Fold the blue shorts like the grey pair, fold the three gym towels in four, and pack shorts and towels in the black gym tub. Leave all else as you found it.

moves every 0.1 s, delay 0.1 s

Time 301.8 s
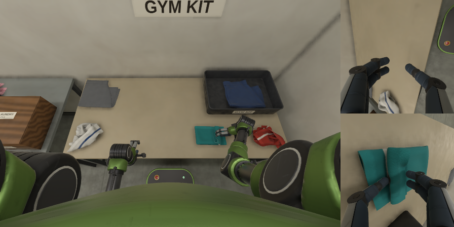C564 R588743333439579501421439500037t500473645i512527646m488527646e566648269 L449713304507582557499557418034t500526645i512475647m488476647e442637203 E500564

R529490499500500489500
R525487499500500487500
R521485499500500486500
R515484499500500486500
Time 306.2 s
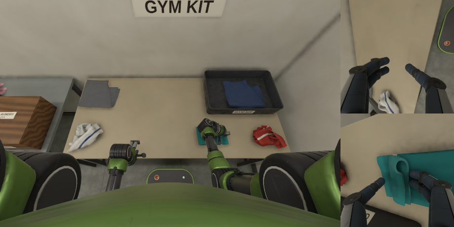C564 R587741330534594500406534500052t500465645i512534646m488534646e554651256 L449713304507582557499557418034t500526645i512475647m488476647e442637203 E500564

R518490500501500501500
R519493499500500502500
R519496499500500503500
R520498499500500503500
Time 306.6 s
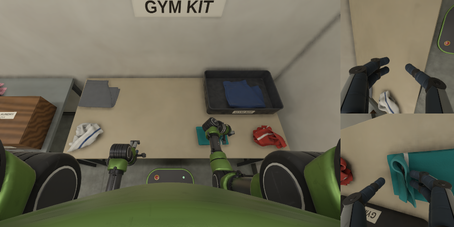C564 R593738330532595500405532500052t500465645i512534646m488534646e554651254 L449713304507582557499557418034t500526645i512475647m488476647e442637203 E500564

R520501499500500503500
R520503500500500504500
R519506500500500504500
R520507500500500505500
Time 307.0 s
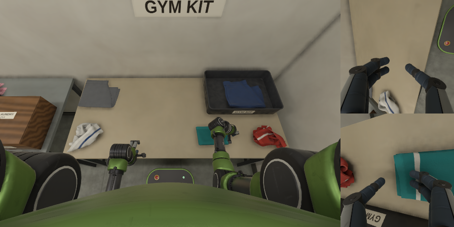C564 R600738330528596500404528500052t500465645i512534646m488534646e555651255 L449713304507582557499557418034t500526645i512475647m488476647e442637203 E500564

R519508499500500505500
R519506499501500506500
R515503499501500506500
R511499499500500506500
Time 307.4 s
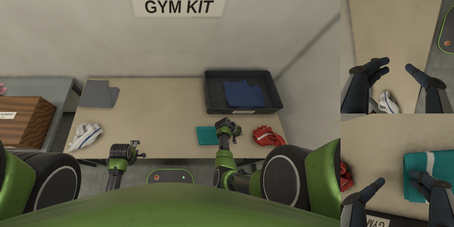C564 R607741330522598500402522500052t500465645i512534646m488534646e556651257 L449713304507582557499557418034t500526645i512475647m488476647e442637203 E500564

R508494500500500506500
R506490500500500506500
R504488500500500506500
R502488499500500505500
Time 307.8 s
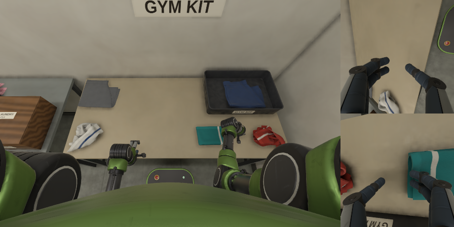C564 R609739330514599500401514500052t500465645i512534646m488534646e556651257 L449713304507582557499557418034t500526645i512475647m488476647e442637203 E500564

R501489499500500504500
R501491499500500503500
R500494499
hold
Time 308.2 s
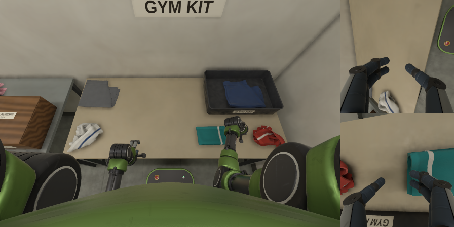C564 R610736330509600500400509500052t500465645i512534646m488534646e556651256 L449713304507582557499557418034t500526645i512475647m488476647e442637203 E500564

hold
hold
R496500501t500498500i500502500m500502500
R492500502500500501500
R487500503500499502500
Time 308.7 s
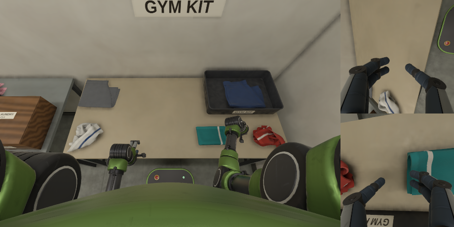C564 R610735330509600500400509500053t500465645i512535646m488534646e556651256 L449713304507582557499557418034t500526645i512475647m488476647e442637203 E500564

R483501504500499503500
R480502505500499503500
R479503505500499503500
R480503505500499503500
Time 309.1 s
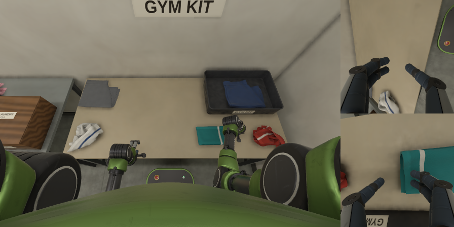C564 R604736332506600500400506500056t500463645i512536646m488536646e556651256 L449713304507582557499557418034t500526645i512475647m488476647e442637203 E500564

R481504504500500503500
R482505505500500503500
R483507504500500503500
R483511504500499503500
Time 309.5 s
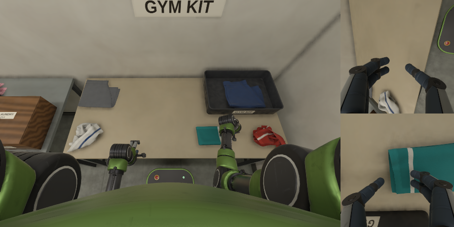C564 R598737334503600500400503499056t500463645i512536646m488536646e556651256 L449713304507582557499557418034t500526645i512475647m488476647e442637203 E500564

R485514503
R489517502500500502500
R495517501
R498515500
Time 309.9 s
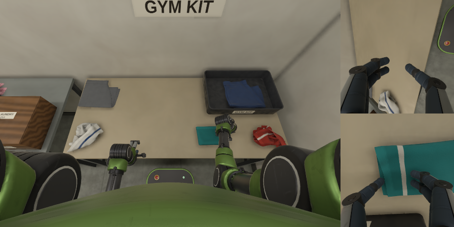C564 R592742335501600500400501498056t500463645i512536646m488536646e556650259 L449713304507582557499557418034t500526645i512475647m488476647e442637203 E500564

R500511500
hold
R500503499
R500502499i500500501
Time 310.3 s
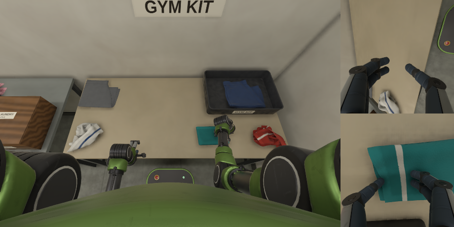C564 R592746335500600500400500499056t500463645i512536646m488536646e556650261 L449713304507582557499557418034t500526645i512475647m488476647e442637203 E500564

Rt500499501
hold
Rt500504500i500496500m500496500
Rt500505500i500495500m500495500
Rt500505500
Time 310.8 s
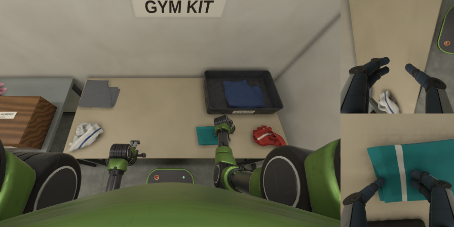C564 R591748330500600500400500498055t500463646i512536647m488535646e556653255 L448715298507582557500557418034t500526645i512475647m488476647e442639197 E500564

R500502499t500505500i500495500m500495500
Rt500505500i500495500m500495500
Rt500505500i500495500
Rt500505500i500495500m500495500
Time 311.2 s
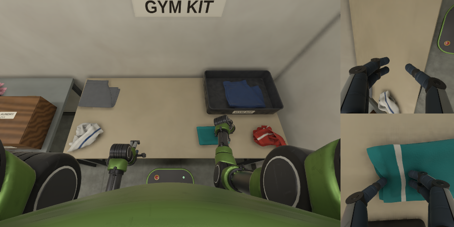C564 R592746336499600500400499499044t500470646i512531647m488531646e557650261 L449713304507582557499557418034t500526645i512475647m488476647e442637203 E500564

Rt500505500i500495500
Rt500505500i500495500m500495500
Rt500505500i500495500
Rt500505500i500495500m500495500
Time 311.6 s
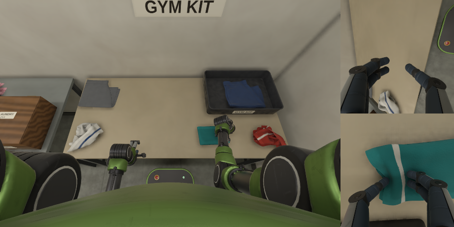C564 R592746336499600500400499499036t500474646i512528647m488528646e557650261 L449713304507582557499557418034t500526645i512475647m488476647e442637203 E500564

Rt500506500i500495500
Rt500506500i500495500m500495500
Rt500506500i500495500
Rt500506499i500494499m500495500
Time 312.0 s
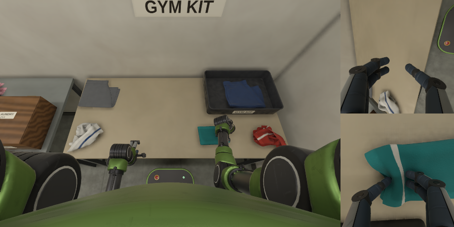C564 R592746336499600500400499499029t500479646i512526647m488525647e557650261 L449713304507582557499557418034t500526645i512475647m488476647e442637203 E500564

Rt500507499m500495500
Rt500502499i500494500m500495500
Rm500494500
hold
Ri500493499m500494499
Ri500493499m500493499
Ri500493499
Rt500501499i500498499
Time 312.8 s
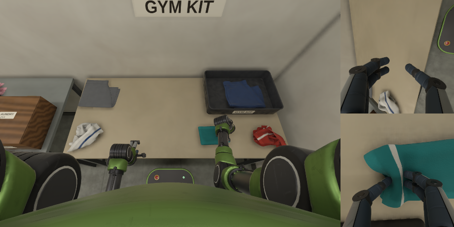C564 R591748330499600500400499498023t500480646i512521647m488520647e556653255 L448715298507582557500557418034t500526645i512475647m488476647e442639197 E500564

Rt500507498i500494498m500495498
Rt500519492i500485494m500486494
Rt500530485i500476490m500477490
Rt500530483i500475489m500475489
Rt500526485i500477490m500477490
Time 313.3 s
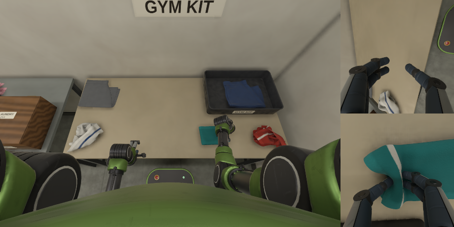C564 R592746336499600500400499499016t500484644i512518646m488517646e557650261 L449713304507582557499557418034t500526645i512475647m488476647e442637203 E500564

Rt500525486
hold
R501502499
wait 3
R499498498500500501500
R498494498500500502500
R498489499500501503500
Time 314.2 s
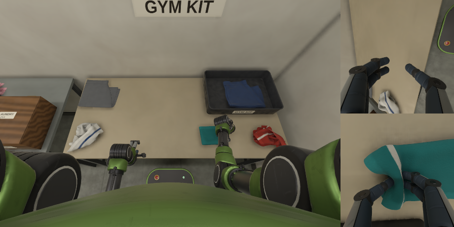C564 R592746336499600500400499499012t500487643i512517645m488516645e557650261 L449713304507582557499557418034t500526645i512475647m488476647e442637203 E500564

R497484499500502504500
R496479499500502506500
R494475499500503507500
R493472499501504508500
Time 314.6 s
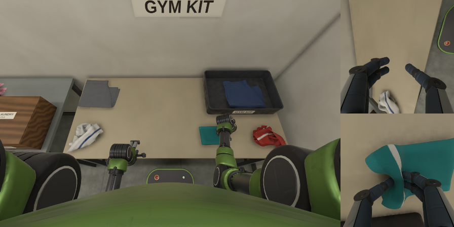C564 R590740335493600500400493501012t500487642i512517645m488516645e556650259 L449713304507582557499557418034t500526645i512475647m488476647e442637203 E500564

R493471499501506509500
R492470499501509510500
R491469500502511510500
R490469500502513510500
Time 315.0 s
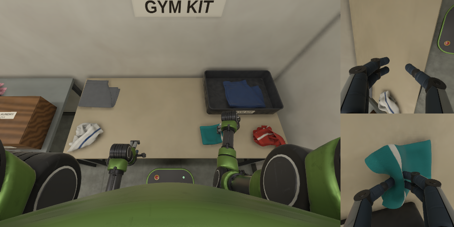C564 R588730335483599502402483509012t500488642i512517645m488517646e555651256 L449713304507582557499557418034t500526645i512475647m488476647e442637203 E500564

R490469500502514509500
R490470501502514510500
R490472502502514510500
R490473502502514510500
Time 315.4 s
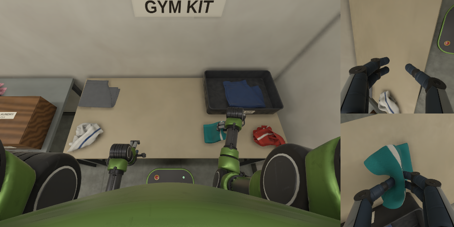C564 R584720336473596509407472523011t500488642i512517645m488517646e555651254 L449713304507582557499557418034t500526645i512475647m488476647e442637203 E500564

R489474502502514510500t500523488
R488475502503515509500
R487476502503515508500
R487477503504516507500
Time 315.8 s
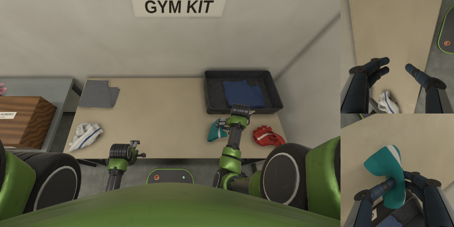C564 R580711337465592517416461537011t500489642i512517645m488517646e555651253 L449713304507582557499557418034t500526645i512475647m488476647e442637203 E500564

R486477503504516506500
R486478504505516506500
R485479506505516506500
R485480508505516506500
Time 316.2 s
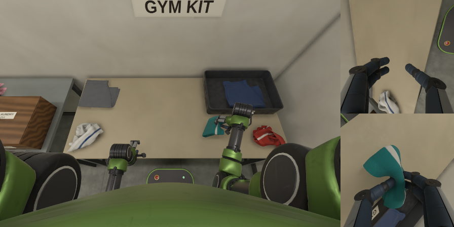C564 R575703338463588529427453549011t500489641i512517645m488517646e554651251 L449713304507582557499557418034t500526645i512475647m488476647e442637203 E500564

R485480509505516506500
R484481509505515506500
R484481510505515506500
R483481511506516505500
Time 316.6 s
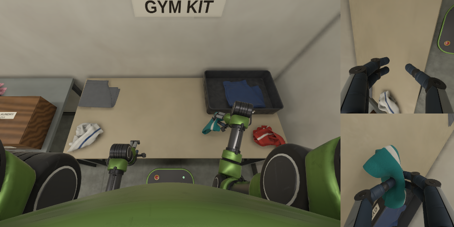C564 R570697342464584541440446559010t500489641i512517645m488517646e553651249 L449713304507582557499557418034t500526645i512475647m488476647e442637203 E500564

R482481512506516505500
R481482512505516506500
R480483513505516506500
R479483514505516506500
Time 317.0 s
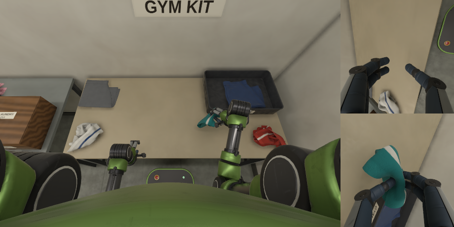C564 R565691346467579551453439564010t500489641i512517645m488517646e553651247 L449713304507582557499557418034t500526645i512475647m488476647e442637203 E500564

R478483515506516505500
R476483516506515505500
R474483518506515505500
R472484521507515504500
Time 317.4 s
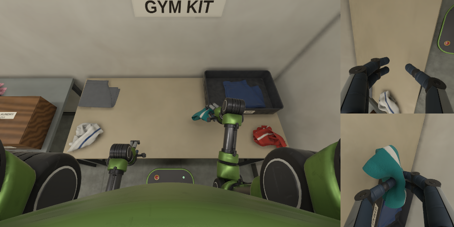C564 R558685352473574561469433567010t500490641i512517645m488517646e553651246 L449713304507582557499557418034t500526645i512475647m488476647e442637203 E500564

R471484523507515504500
R471486523506515504500
R472486523506514504500
R474488521505512504500
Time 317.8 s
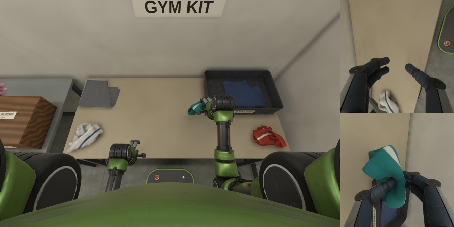C564 R547679361483568572485426566010t500490641i512517645m488517646e554651248 L449713304507582557499557418034t500526645i512475647m488476647e442637203 E500564

R477490519505510503500
R480492517504509503500
R483493515504507502500
R486494511503506502500m500476489
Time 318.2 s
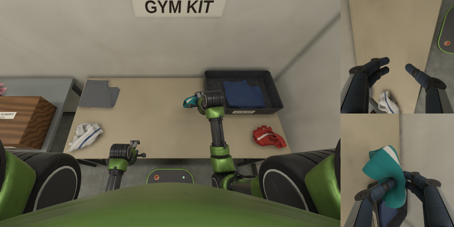C564 R539676368490563577495423563010t500490641i512517645m488517646e554651253 L449713304507582557499557418034t500526645i512475647m488476647e442637203 E500564

R489495509502505502500
hold
R497498502
hold
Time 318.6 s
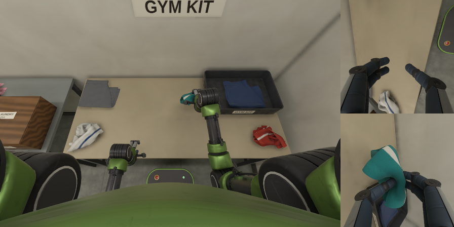C564 R536675371493562578500421562010t500490641i512517645m488517646e554651256 L449713304507582557499557418034t500526645i512475647m488476647e442637203 E500564

hold
hold
hold
hold
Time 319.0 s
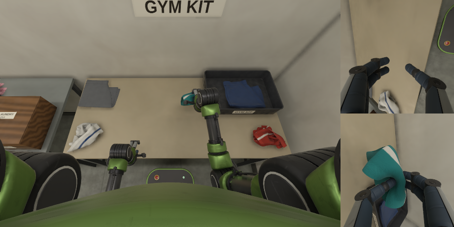C564 R536675371493562578500421562010t500490641i512517645m488517646e553651256 L449713304507582557499557418034t500526645i512475647m488476647e442637203 E500564

R501499499
hold
hold
hold
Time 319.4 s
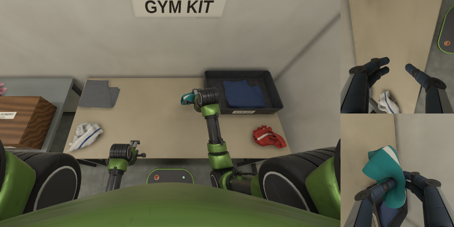C564 R536675371493562578500421562010t500490641i512517645m488517646e554651256 L449713304507582557499557418034t500526645i512475647m488476647e442637203 E500564

hold
R501499499501501500500
hold
hold
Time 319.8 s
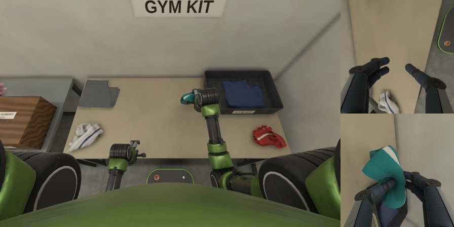C564 R536675371493561579500421562010t500490641i512517645m488517646e554651256 L449713304507582557499557418034t500526645i512475647m488476647e442637203 E500564

R500500499
hold
hold
hold
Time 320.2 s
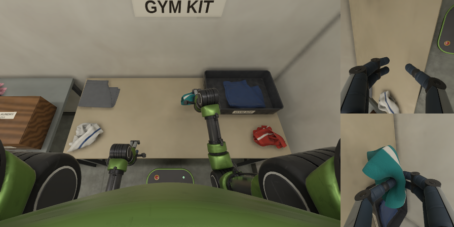C564 R536675371493561579500421561010t500490641i512517645m488517646e554651256 L449713304507582557499557418034t500526645i512475647m488476647e442637203 E500564

R500499499
hold
hold
hold
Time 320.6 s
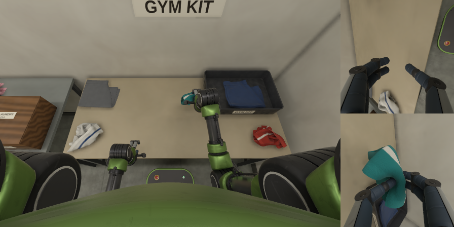C564 R536675371493561579500421561010t500490641i512517645m488517646e554651256 L449713304507582557499557418034t500526645i512475647m488476647e442637203 E500564

hold
hold
hold
hold
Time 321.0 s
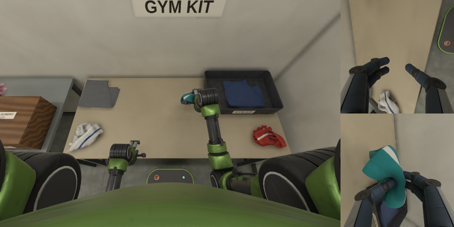C564 R536675371493561579500421561010t500490641i512517645m488517646e554651256 L449713304507582557499557418034t500526645i512475647m488476647e442637203 E500564

hold
hold
hold
hold
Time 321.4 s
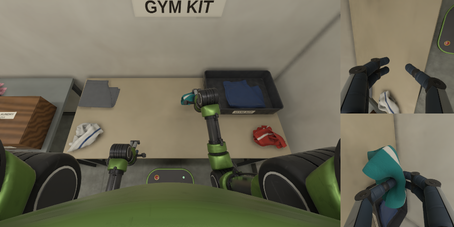C564 R536675371493561579500421561010t500490641i512517645m488517646e554651256 L449713304507582557499557418034t500526645i512475647m488476647e442637203 E500564

hold
hold
hold
hold
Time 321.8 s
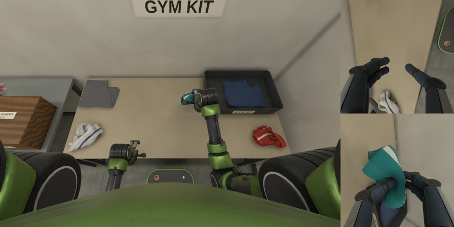C564 R536675371493561579500421561010t500490641i512517645m488517646e554651256 L449713304507582557499557418034t500526645i512475647m488476647e442637203 E500564

hold
hold
hold
hold
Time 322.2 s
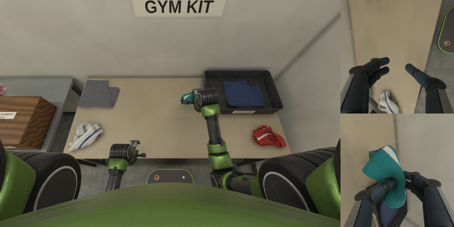C564 R536675371493561579500421561010t500490641i512517645m488517646e554651256 L449713304507582557499557418034t500526645i512475647m488476647e442637203 E500564

hold
hold
hold
B502496500
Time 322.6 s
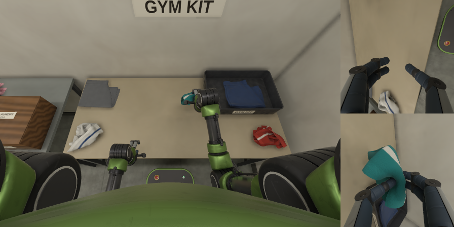C564 R536675371493561579500421561010t500490641i512517645m488517646e554651256 L449713304507582557499557418034t500526645i512475647m488476647e442637203 E500564

B508487500
B515476500
B521466500
B527457500
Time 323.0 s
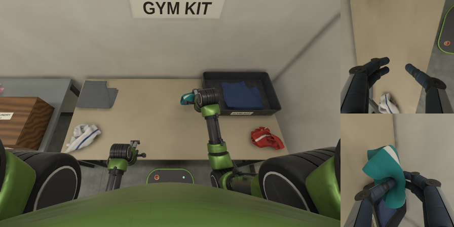C564 R539680368493561579498421561010t500490641i512517645m488517646e558657253 L453719300507581558501558418034t500526645i512475647m488476647e447643199 E500564

B531450500
B534445500
B535443500
B536444500
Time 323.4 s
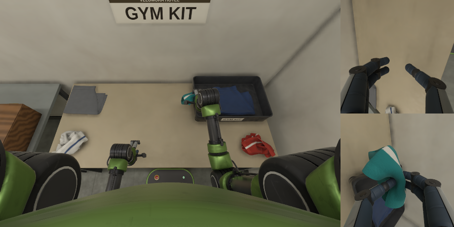C564 R536680367493561579499421561010t500490641i512517645m488517646e554655252 L449718300507582557500557418034t500526645i512475647m488476647e442642198 E500564

B534446500
B531450500
B527456500
B522465500
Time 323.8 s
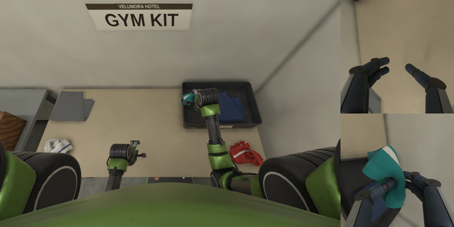C564 R538680366494561579500421562010t500490641i512517645m488517646e553656250 L451718300507582557499557418034t500526645i512475647m488476647e441642197 E500564

B516474500
B509485500
hold
hold
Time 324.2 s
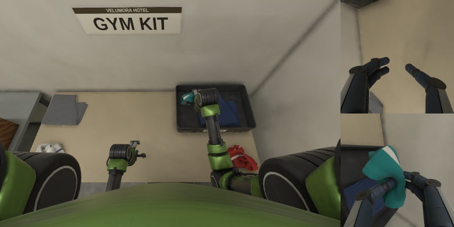C565 R539684363493561579500421562010t500490641i512517645m488517646e555660247 L452722296507582557499557418034t500526645i512475647m488476647e444646194 E500564

hold
hold
hold
hold
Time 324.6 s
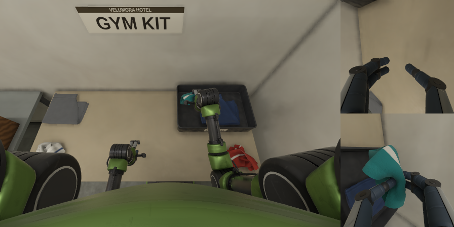C564 R538681364492561579498421561010t500490641i512517645m488517646e558657250 L452720296507582557501557418034t500526645i512475647m488476647e447644195 E500564

hold
hold
hold
hold
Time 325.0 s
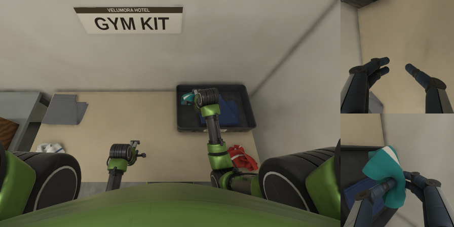C564 R532684365493561579499421561010t500490641i512517645m488517646e550660250 L446722298507582557500557418034t500526645i512475647m488476647e439646197 E500564

hold
hold
hold
hold
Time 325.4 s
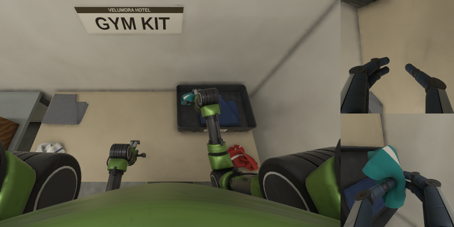C564 R533684366493561579499421561010t500490641i512517645m488517646e551660251 L446722299507582557500557418034t500526645i512475647m488476647e440647197 E500564

hold
hold
hold
hold
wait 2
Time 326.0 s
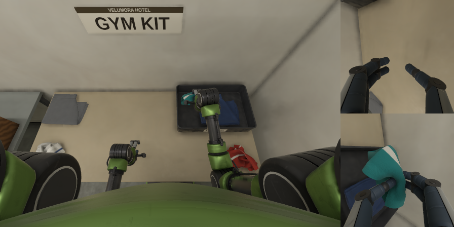C564 R533684365493561579499421561010t500490641i512517645m488517646e551660251 L446722298507582557500557418034t500526645i512475647m488476647e440646197 E500564

hold
hold
hold
hold
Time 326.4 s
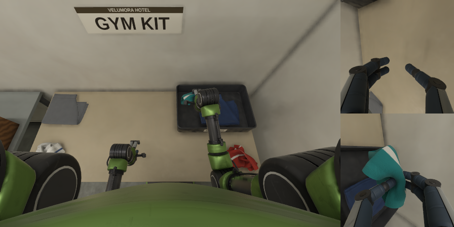C564 R533684365493561579499421561010t500490641i512517645m488517646e551660251 L446722298507582557500557418034t500526645i512475647m488476647e439646197 E500564

hold
hold
R500500501
R501501503
R501502506
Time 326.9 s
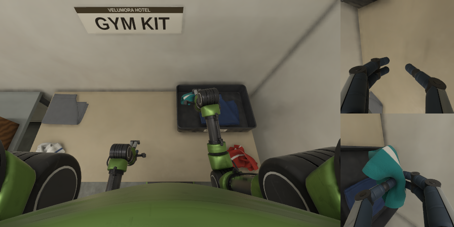C564 R533684365493561579499421561010t500490641i512517645m488517646e551660251 L446722298507582557500557418034t500526645i512475647m488476647e440646197 E500564

R501503507
R501504509499500501500
R501505510
R502505512
